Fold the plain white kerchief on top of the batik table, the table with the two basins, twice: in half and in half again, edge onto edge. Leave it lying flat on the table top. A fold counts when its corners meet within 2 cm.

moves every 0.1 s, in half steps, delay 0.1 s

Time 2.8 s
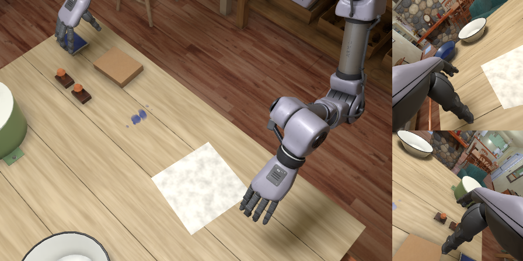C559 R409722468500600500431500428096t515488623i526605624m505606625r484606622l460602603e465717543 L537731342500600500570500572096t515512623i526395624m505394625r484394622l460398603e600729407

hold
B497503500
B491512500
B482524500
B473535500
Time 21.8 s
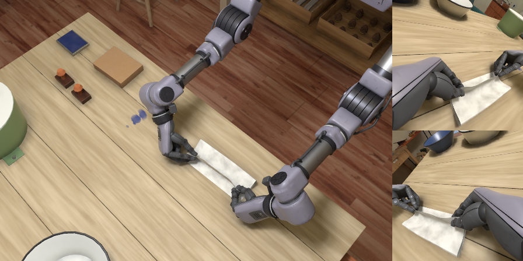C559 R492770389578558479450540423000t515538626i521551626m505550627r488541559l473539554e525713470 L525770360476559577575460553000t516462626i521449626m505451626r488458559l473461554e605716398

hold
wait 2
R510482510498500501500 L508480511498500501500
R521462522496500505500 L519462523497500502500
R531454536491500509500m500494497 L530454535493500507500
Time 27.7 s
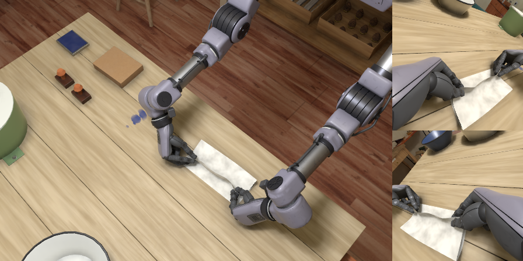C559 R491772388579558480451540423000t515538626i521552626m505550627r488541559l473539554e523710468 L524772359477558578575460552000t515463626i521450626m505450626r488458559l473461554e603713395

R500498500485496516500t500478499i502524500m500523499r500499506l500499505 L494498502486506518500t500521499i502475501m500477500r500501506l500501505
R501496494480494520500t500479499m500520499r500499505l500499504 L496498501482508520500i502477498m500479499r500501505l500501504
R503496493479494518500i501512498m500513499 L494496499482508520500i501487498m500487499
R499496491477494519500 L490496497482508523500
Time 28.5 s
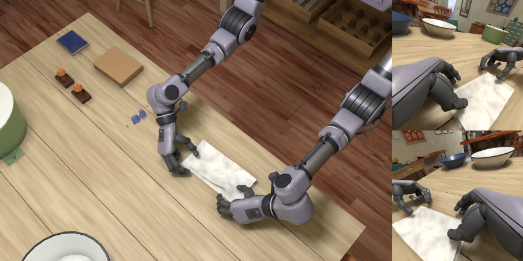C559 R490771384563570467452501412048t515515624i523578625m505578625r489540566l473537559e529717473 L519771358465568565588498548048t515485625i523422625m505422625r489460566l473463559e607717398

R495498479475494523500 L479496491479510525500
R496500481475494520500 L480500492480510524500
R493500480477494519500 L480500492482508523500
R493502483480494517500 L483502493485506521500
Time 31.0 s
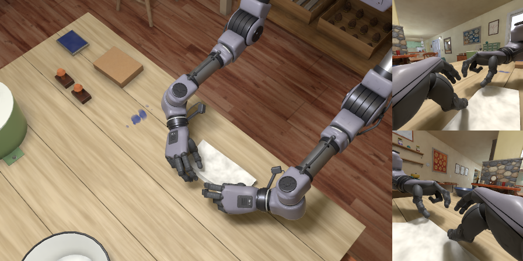C559 R495766374543572445470454416048t515515624i523578625m505578625r489540566l473537559e534721476 L510766361446569549584546528048t515485625i523422625m505421625r489460566l473463559e608718398

R497528500 L501530494
R499522498 L503524493
R497518500 L504518495
R497514500 L504514495
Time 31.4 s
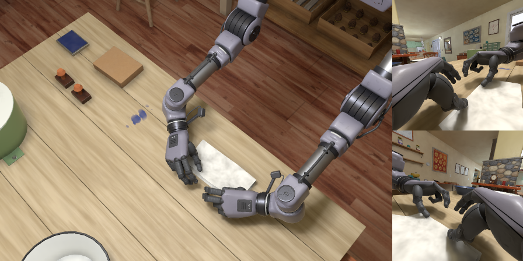C559 R495771374543572445470454416048t515515624i523578625m505578625r489540566l473537559e532719475 L511771360446569549584546528048t515485625i523422625m505421625r489460566l473463559e605714394

L502506496
hold
hold
Lt499501500
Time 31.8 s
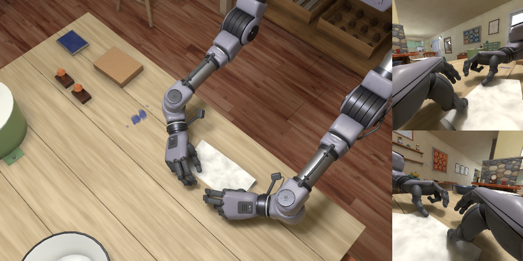C559 R495772374543572445470454416048t515515624i523578625m505578625r489540566l473537559e531719474 L511772360446569549584546528047t516484625i523422625m505421625r489460566l473463559e605712393

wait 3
R503502500 Lt499502499
hold
Rt499500501
Lt498502500
hold
R502502499t499499500
Rt499498500 Lt499502501
R502500499
R502496499 L500498500
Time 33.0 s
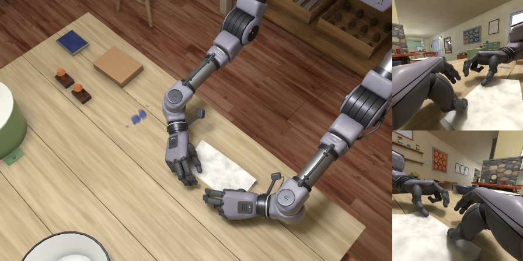C559 R495772374543572445470454416047t515516625i523578625m505578625r489540566l473537559e531719474 L511772360446569549584546528048t515485624i523422625m505421625r489460566l473463559e605712393

R501494502t499498499 L501494502
R500492500 L501492502
R500488500t500500499 L500488500t500499500
R500482500 L500482500
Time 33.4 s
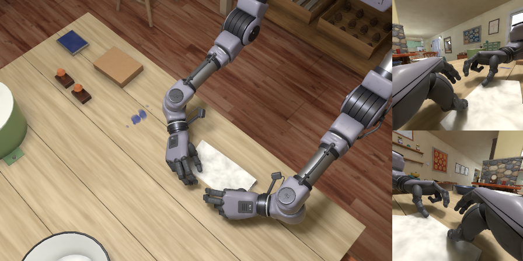C559 R495771374543572445470454416049t514514624i523578625m505578625r489540566l473537559e532720475 L511771360446569549584546528050t514486625i523422625m505421625r489460566l473463559e606714394

R506476508496500505500 L507474507496502505500
R516468523490498510500 L520468520491504511500
R534468547480494517500 L541470539482506520500
R551474570472490526500t500500501 L561476560477510529500
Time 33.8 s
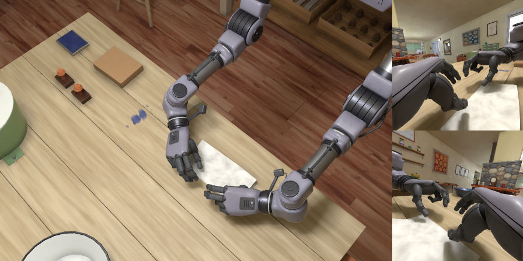C559 R497765376540571442473449418048t515515624i523578625m505578625r489540566l473537559e539726482 L513765362444568547582551524049t514485625i523422625m505421625r489460566l473463559e613723402

R554484574470490527500 L567484565475512530500
R549490564473492524500 L558488556478510528500
R526492536482494516500 L534490533487508519500
R510496517 L515496514
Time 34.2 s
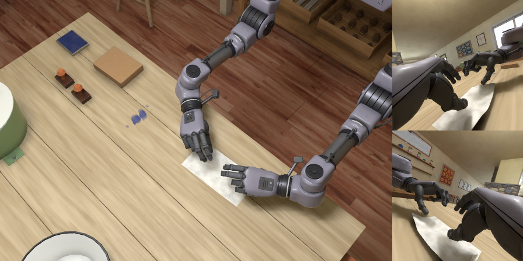C559 R506761389531566432489431428048t514515625i523578625m505578625r489540566l473537559e548733496 L525761373434564540572569509049t514485625i523422625m505421625r489460566l473463559e627731412

L501500502500502503500
hold
L500500500
hold
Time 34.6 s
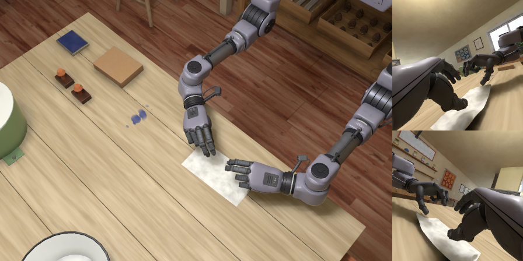C559 R507761391531565431490430430048t515515625i523578625m505578625r489540566l473537559e548733497 L526761374433563540571570508049t514485625i523422625m505421625r489460566l473463559e628731412

R497504500499498498500 L503504498498498501500
R491520501499488496500 L510518493494488499500
R486534505500482493500 L517532490492482499500
R487534507500484493500 L515536494494484499500
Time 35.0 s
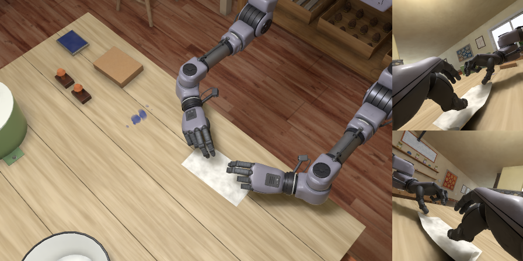C559 R506765391538564433493429429048t515515625i523578625m505578625r489540566l473537559e541731495 L528765373431564534570570510049t514485625i523422625m505421625r489460566l473463559e631732414

R495530506499490496500 L511530495496488501500
R498524504499494498500 L507526500
R502520503 L504518502
R501510502
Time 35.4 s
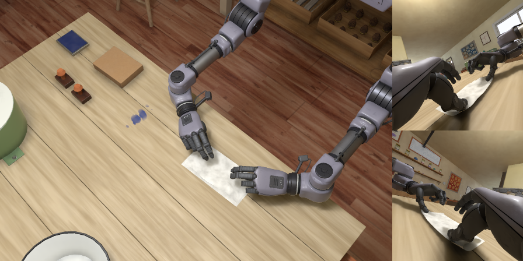C559 R505770392542562434495429430048t515515625i523578625m505578625r489540566l473537559e536729493 L529770372429564529569571512048t515485625i523422625m505421625r489460566l473463559e632733415

hold
Lt500501500
hold
Rt500498499
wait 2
Lt500502499
R505500504500498500500 L496500498500502500500
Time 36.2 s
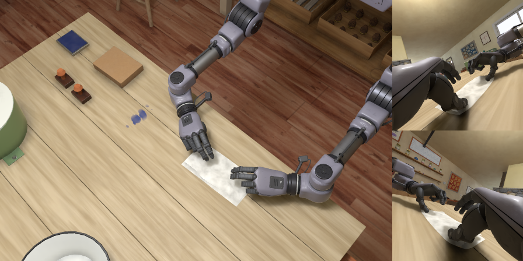C559 R505770392542563434495429430047t515516624i523578625m505578625r489540566l473537559e536729493 L529770372429564529569571512048t515484624i523422625m505421625r489460566l473463559e632733415

R518500511500494500500t500498501 L487502489500506500500
R530500518500492500500 L480500482500508500500t500502500
R537500520502490499500 L477500482500510500500
R542502521502488499500 L474500484500512500500
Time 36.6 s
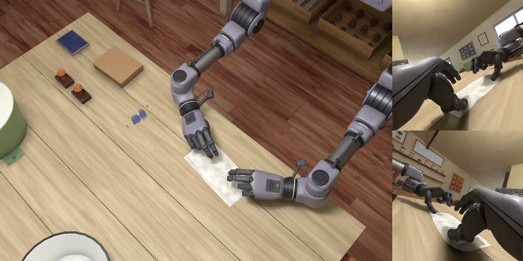C559 R510770395545563437499429429047t515516624i523578625m505578625r489540566l473537559e540731496 L526770370431564532570571509049t516485624i523422625m505421625r489460566l473463559e627730409

R543502518500488500500 L473502487499512498500t499501501
R545502514499488498500 L473500490499512498500
R548502512499488498500 L473502497500510500500
R546502509500490500500 L474502502500510500500
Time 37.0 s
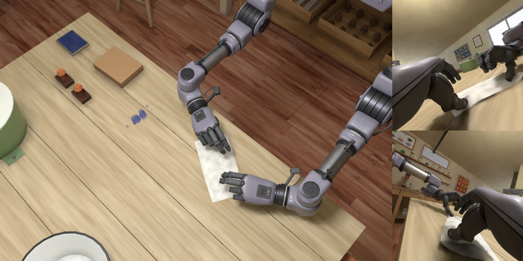C559 R520770398551562441504429429047t515516625i523578625m505578625r489540566l473537559e545733498 L520770368434565538571571503048t515484624i523422625m505421625r489460566l473463559e618724402

R548500505500490500500t500497500 L478502506500510500500
R547500500500490500500 L479500508500510500500
R546502496500488500500 L481500511500510500500
R547502493500490500500t500497500 L481500514500510500500t499503500
